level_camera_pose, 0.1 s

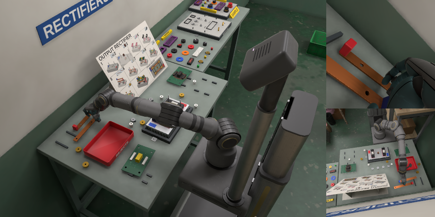R -341 1010 935, -4 100 -2, -84 -3 55, 22, tips 13 15 91, 13 64 91, 6 36 62. Base. Camera 1032, 0 71 71, 100 0 0
R415753484496600498416497555022t500500500i500500500m500500500 B500500500

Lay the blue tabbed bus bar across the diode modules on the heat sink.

R414755487488599500410489542018t500502500i500497500m500500499
